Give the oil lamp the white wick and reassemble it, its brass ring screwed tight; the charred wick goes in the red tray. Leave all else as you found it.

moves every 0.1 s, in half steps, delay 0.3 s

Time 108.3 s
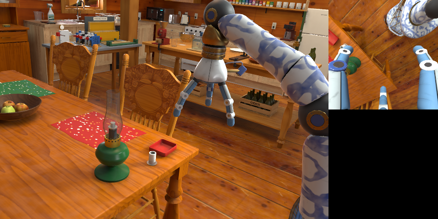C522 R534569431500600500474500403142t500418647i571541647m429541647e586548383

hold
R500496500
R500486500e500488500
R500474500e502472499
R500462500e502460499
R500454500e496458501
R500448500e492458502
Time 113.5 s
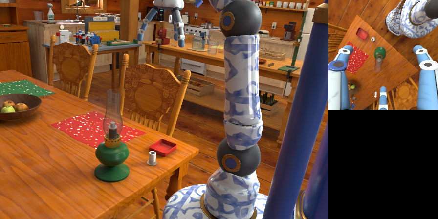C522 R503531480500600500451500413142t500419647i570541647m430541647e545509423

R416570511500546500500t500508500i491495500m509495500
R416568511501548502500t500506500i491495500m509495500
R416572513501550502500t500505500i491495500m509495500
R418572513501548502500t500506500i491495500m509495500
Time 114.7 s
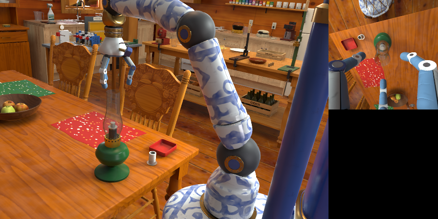C522 R461570486500600500401500486086t500447647i543525646m457525646e520517431

Rt500503500
R500504500t500502500i497498500m503499500
R502530501t500507500i492495500m508496500
R505558503t500512500i490494500m510494500
R503566503t500512500i490494500m510494500
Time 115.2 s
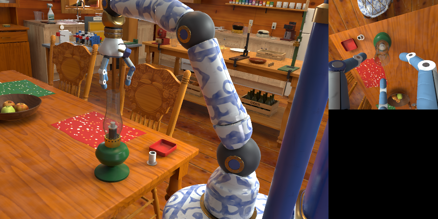C522 R462570487500600500401500486084t500450646i543525647m457525647e520517431

R502560501t500512500i489494500m510494500
R502540499t500512500i490494500m510494500
R500518500t500504499i494497498m506497498
Rt500501500i499499500m501499500
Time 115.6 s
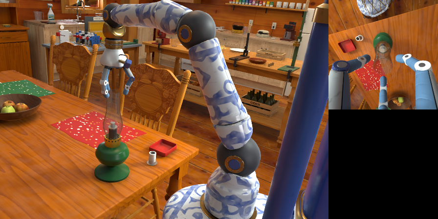C522 R462582487500600500401500486060t500462647i533519647m467519647e521517431

Rt500503499i497498499m503498499
Rt500509498i489494497m511494497
Rt500515496i482490493m518490493
Rt500516494i480489491m519489491
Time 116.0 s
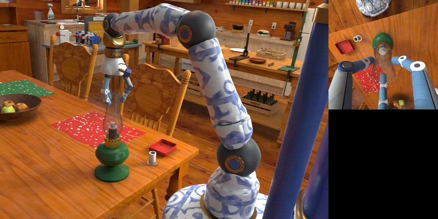C522 R462586487500600500401500486044t500469646i526515646m474515646e521517431

hold
R500496500m518489492
R500478500t500514495
R500454500
R502426499
R502408499
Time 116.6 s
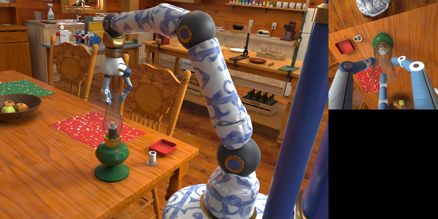C522 R462584487500600500401500486041t500471646i525514646m475515646e521517431

R499412490500506500500
R495426476500512500500
R490456457500518500500
R490492443499524498500
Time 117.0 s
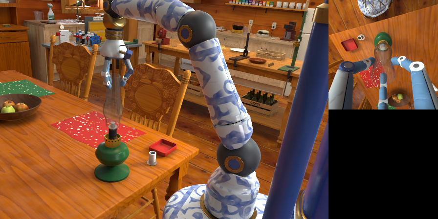C522 R462566486500600500401500488041t500471646i525514646m475514646e521517431

R487534431499530498500
R486568427500532500500
R489588432500534500500
R490596443498534501500
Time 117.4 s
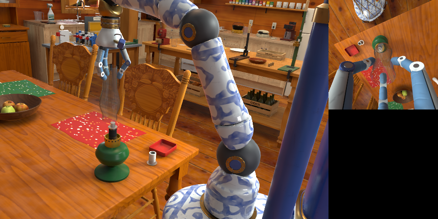C522 R460564475500600500400500506041t500471646i525514646m475514646e523515426

R490602451498534501500
R492606457500534500500e492502479
R496606464500532500500
R496606470500528500500
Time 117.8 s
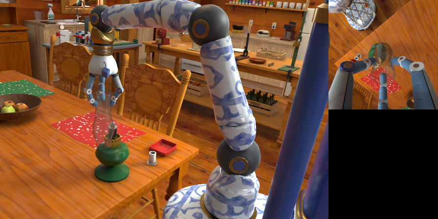C522 R457586462501600500405501532041t500471646i525514646m475514646e526513420

R496604480501526502500
R499592488501522502500
R501566496500514500500
R499540498
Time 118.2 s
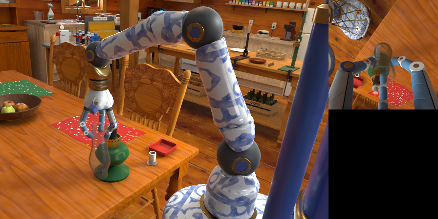C522 R456612455500600500416500554041t500471646i525514646m475514646e521515418

R500524500
R502516499
hold
R500500500
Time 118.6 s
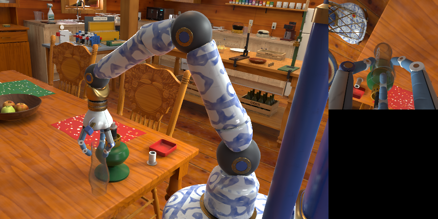C522 R456621454501600500418500557041t500471646i525514646m475514646e516517418

hold
Ri482488492m519490492
R500502500t500511496i486491494m515493494
R500500500t500504499i495497499m505497499
Rt500499500i500501500m499500500
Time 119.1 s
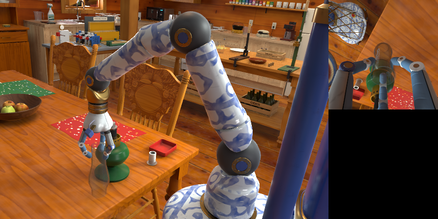C522 R456622454501600500418500557041t500471646i524514646m475514646e516517418

Rt500499500i501501500m499500500
Rt500499500i501501500m499501500
Rt500498500i502501500m498501500
R500496500t500494500i505503500m495503500
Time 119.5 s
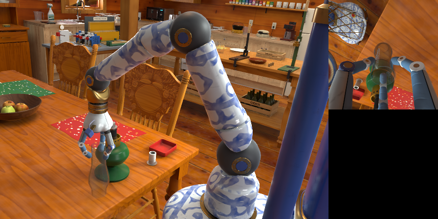C522 R456621454500600500418500557044t500469646i526515646m474515646e516517418

R500480500t500493500i506503500m494503500
R500460500500502500500t500496500
R501440502500512500500m498501500
R502430506500524500500
R505434524500538500500
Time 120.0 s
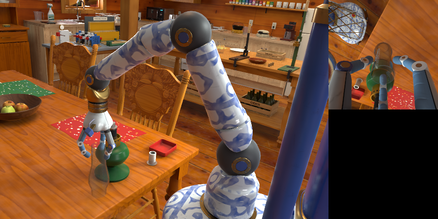C522 R456619454501600500418500557057t500463646i531518646m468518646e518516418

R509446545500552500500
R512462573498562501500
R516478593500564500500
R518494601499562498500
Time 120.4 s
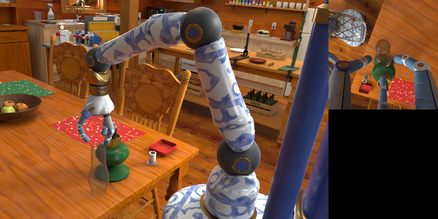C522 R457604458500600500433500574059t500462646i533519646m467519646e522514418

R518502595500560500500
R515506577500556500500
R510508551502546499500
R503506526502526499500e484508502
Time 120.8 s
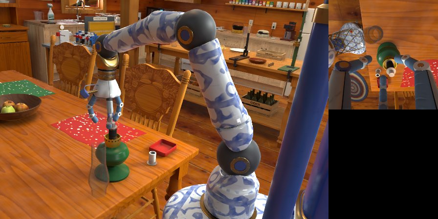C522 R460600478500600499475501597059t500462646i533519646m467519646e517518424

R502502508e493502496
hold
hold
R500514500500500500500t500502500i498499500m502499500
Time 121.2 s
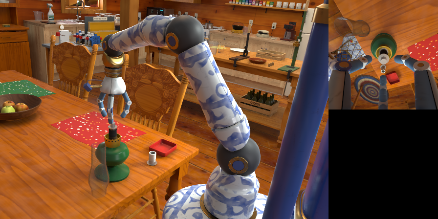C522 R462602487500600500502500600059t500462646i533519646m467519646e513520426

R502530499t500508500i493496500m507496500
R502534501t500512500i490494500m510494500
R502530501t500512500i490494500m510494500
R502520499t500512500i490494500m510494500
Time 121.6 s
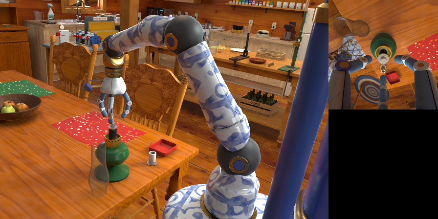C522 R463605487500600500502500600054t500465646i531517646m469517646e512520426

R500508500t500512500i490494500m511494500
Rt500501499i498499499m503499499
Rt500505498i493496497m507496497
Rt500508497i490494495m510495495
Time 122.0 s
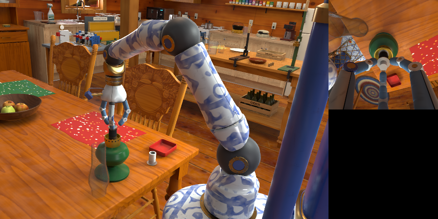C522 R463609487500600500502500600028t500479647i520511647m480511647e511521427

Rt500509497i489494496m510494496
R500496500
R502476499
R502454501500504500500t500505498i493496497m504498498
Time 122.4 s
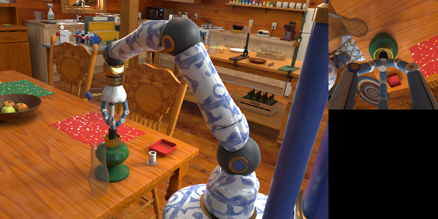C522 R463609487500600500502500600017t500483646i516509646m487507644e511521427

R504448513500518500500
R506458529500534500500m504497498
R511494555500546500500
R518532578500556500500
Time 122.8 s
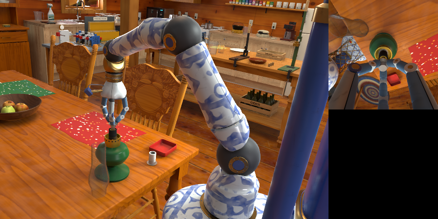C522 R463603488500600500505500600014t500484646i513508645m488507645e513520427

R519560590500562500500
R519576588500566500500t500506498i494496497m506496497
R517588582502568499500t500507497i493496496m507495496
R517594576502568499500i493495496
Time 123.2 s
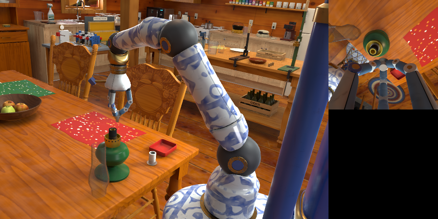C522 R466604501500600500541500591014t500484646i513508645m488507645e507527435

R515600568502564499500
R515604560501560502500t500507497
R512606549502556501500
R507600533502548501500
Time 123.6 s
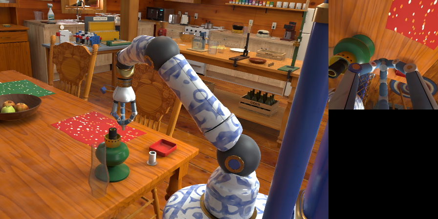C522 R470626520501600499583500555013t500485646i513508645m488507645e498541448

R504578515502532501500
R501550504502514499500
R499530498
R498518499t500504498i497498499m504496498e493512498
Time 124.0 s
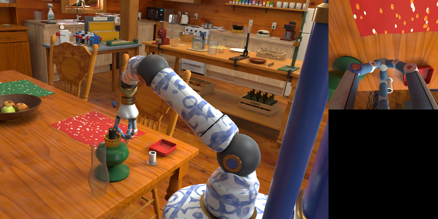C522 R472646528500600499597500525013t500485646i513508645m488507645e494554456

R500510500501500502500e495508497
hold
Rt500506498i495497498m505496498
Rt500506497i494496497m506495496
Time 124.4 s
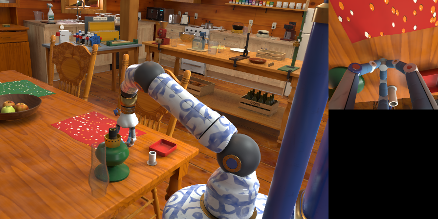C522 R472651528500600500598500521014t500485646i513508645m488507645e493556456

Rt500505498i495497498m505496498
Rt500502499i499499499m502499499
R500502500t500499500i501500500m499500500
Rt500498500i501501500m499501500
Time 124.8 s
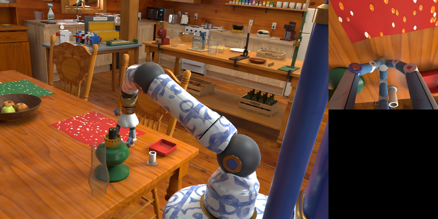C522 R472652528500600500598500521013t500485646i513508645m488507644e493556456

Rt500498500i502501500m498501500
Rt500498500i503501500m497501500
R500496500t500494500i506503501m494503501
R500478500t500488500i513507501m486508502
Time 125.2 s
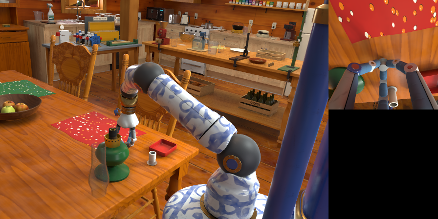C522 R472652528500600500598500521017t500483646i514509645m487508644e493556456

R499456498t500484501i516509501m483510502
R498430492500508500500t500482501i517509501m483510502
R496408487500518500500t500482500i516509500m484509500
R495396474499526498500t500482500i516509500m484509500
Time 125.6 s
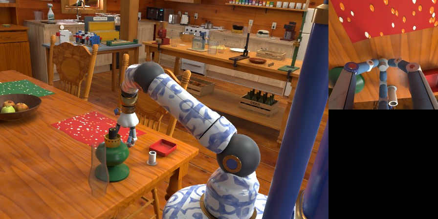C522 R472647528500600500598500521042t500471646i525515646m475514646e494554455

R492392458498534499500t500487500i512507500m488507500
R489396445498540499500
R486406435499540498500
R482418420499542498500
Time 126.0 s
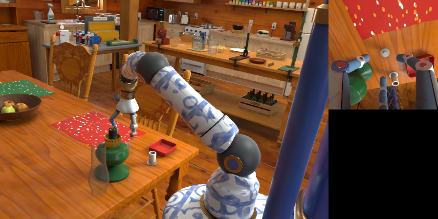C522 R471628524500600501600500506081t500451647i542524647m458524647e496543447

R480434408499542498500e506458419
R480464400498542499500e505468415
R477494398498540499500e504476418
R482516420499534498500e499490438
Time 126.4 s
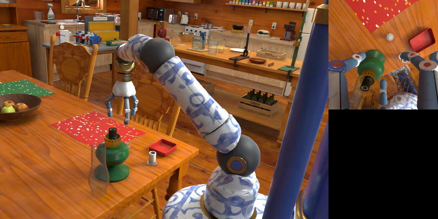C522 R468608508500600501597500475091t500447647i547527647m454527647e498532431

R490522449499528498500
R495516474498516499500
hold
hold
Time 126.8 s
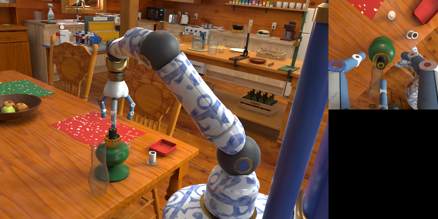C522 R463608489500600501586501449091t500446647i547527647m454527647e499529416

R500500500500500500500
R500504500t500503500i498499500m502499500
R499530498t500508500i493496500m507496500
R499558498t500512500i490494500m510494500
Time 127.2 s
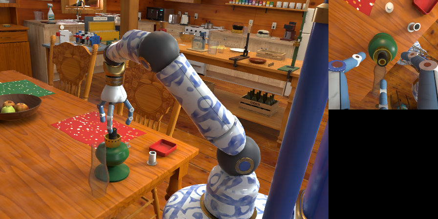C522 R463609487500600500584500445091t500446647i547527647m454527647e499529416

R498566499t500512500i490494500m510494500
R497560497t500512500i489494500m511494500
R499538498t500501500i498499500m502499500
R502518499t500506498i492496498m508496498
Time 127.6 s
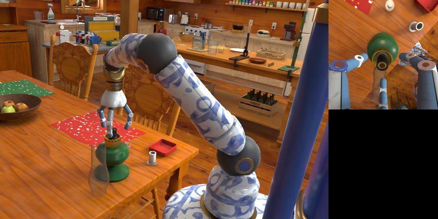C522 R463618487500600500584500445074t500456647i539522647m461522647e496532417

Rt500512497i486492496m514492496
R500500500t500519495i478488492m522487492
Rt500518495m518489493
Ri481489493
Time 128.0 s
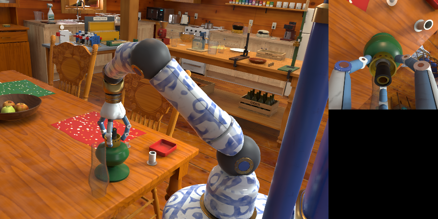C522 R462625487500600500584500445057t500463646i531518646m469518646e494534417

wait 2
R499504498500474500500
R499506498500444500500
R499506498500422500500
R499506498501404502500i483487493m518491493
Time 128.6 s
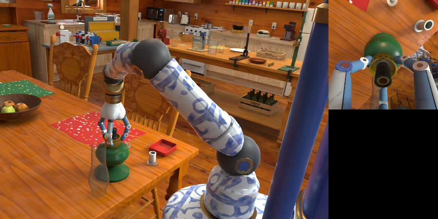C522 R462625487500600500588500452053t500465646i530519646m470516646e494533417

R499504498499396502500
R499504498498392501500
R498502499500394500500
R498502499500396500500e517490516
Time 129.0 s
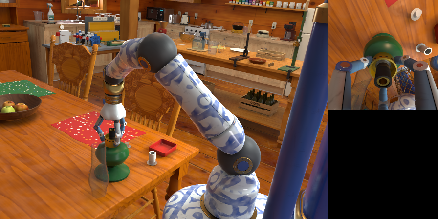C522 R462625487500600500599500516053t500465646i530518646m471517645e499530422

R499502498500396500500
R498500499499394502500
R498500499499396502500
R499500496500396500500
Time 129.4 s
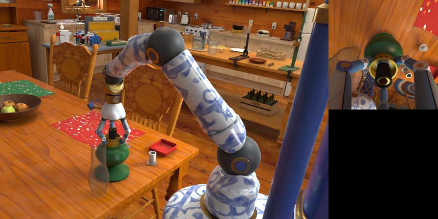C522 R462625487500600501558499582053t500466646i531518646m471518645e503527426

R497500497500394500500
R498500499500394500500t500515495i481485493m518488494
R498500499498396501500
R499500496498394501500
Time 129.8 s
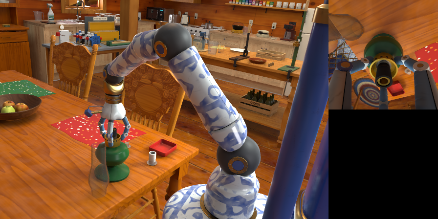C522 R462625487500600500483500599053t500466646i530519646m471518645e508525430

R499500496500394500500
R499500496500396500500i483485493m520489493
R499500496500394500500
R499498496498394501500e510498514
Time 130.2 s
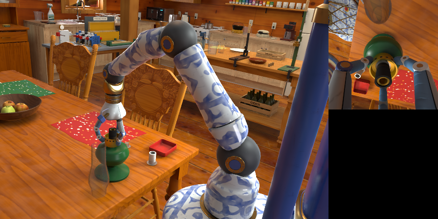C522 R462625487500600500418500558053t500466646i529519646m470517646e511523434

R499498496498396501500
R499500496500396500500
R499498498500396500500i484486493m520491493
R499498498500396500500
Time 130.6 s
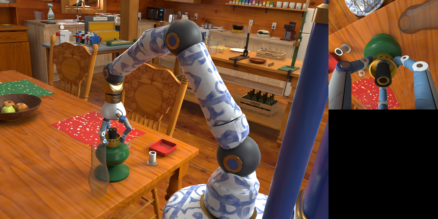C522 R462625487500600500401500483053t500465646i529518646m470517646e514523438

R499498498500394500500
R499498498500396500500
R499498498500396500500
R499498498501396502500
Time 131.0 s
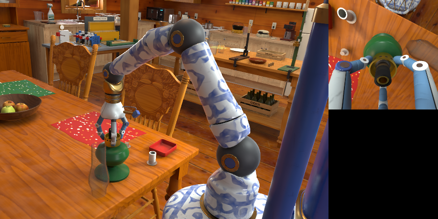C522 R462625487500600500443500418053t500464646i530517646m471517646e517523442

R499498498501398502500
R499498498500396500500
R500498500500396500500i481488493m517491494
R500498500501400502500
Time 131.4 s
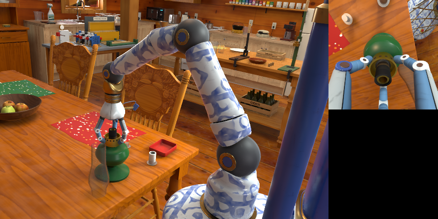C522 R462625487500600500518500402053t500464646i531517646m472517646e520523446

R499498498501416502500e522504527
R499498498500436500500e539516556
R498498501500464500500m515489494e536516552
R498496501501486502500
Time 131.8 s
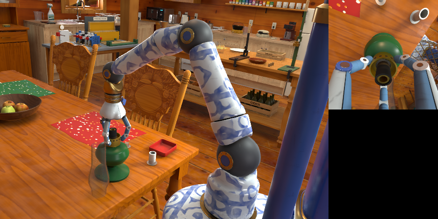C522 R462625487500600500579500439053t500465646i532517646m472518646e524524450

hold
R498498501
Rt500513496i484490494m513491495
R498494501t500505499i494496499m505496499
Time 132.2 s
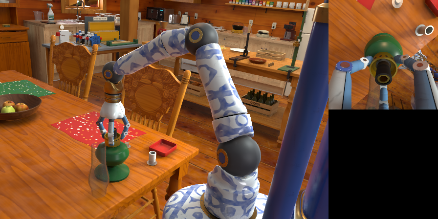C522 R463625487501600500588500453053t500465646i531517646m472518646e529526457

R498492501t500499500i501500500m499500500
Rt500499500i501500500m499500500
Rt500498500i501500500m499500500
R500498500t500497500i501500500m499501500
R500498500500504500500t500495500i504502500m495503500
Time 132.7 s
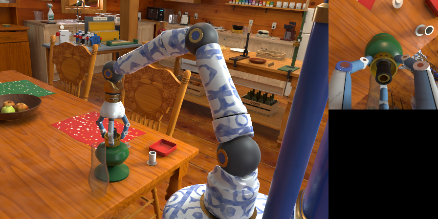C522 R462624487500600500588500453057t500464646i533519647m470519647e529525457

R500498500500524500500i504502500m494503500
R500500500500550500500t500497500i503502500m495502500
R500500500500576500500i500501500m497500500
R502500499500594500500
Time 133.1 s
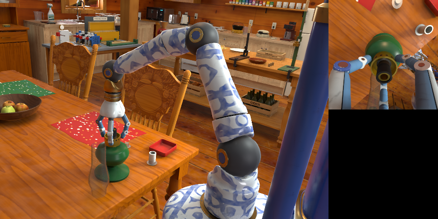C522 R462624487500600500585500447065t500459646i536520647m466521647e529525456

R502500499500602500500
R500500500498602501500
R500500500498604501500
R500498500500602500500
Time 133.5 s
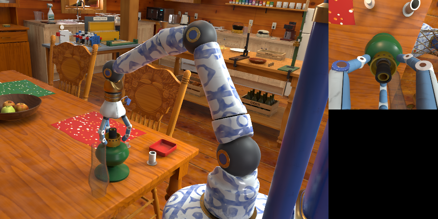C522 R462624487500600500534500406068t500458646i537521647m464521647e526524452

R499498498499604498500
R500500500499604498500
R500502500500602500500
R500500500500602500500
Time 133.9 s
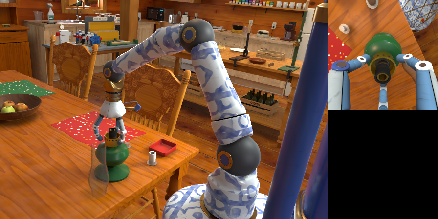C522 R462624487500600500456500410068t500458646i537521647m464521647e523523448

R500500500500602500500
R500500500500604500500
R500500500498602501500
R500500500498604501500
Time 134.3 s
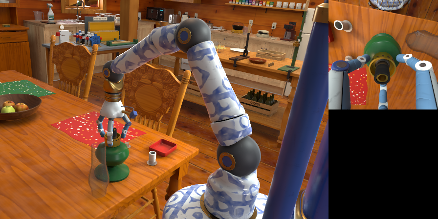C522 R462624487500600500406500467068t500458646i537521647m464521647e520522444

R500500500499602498500
R500500500499604498500
R500500500500602500500
R502500499500604500500
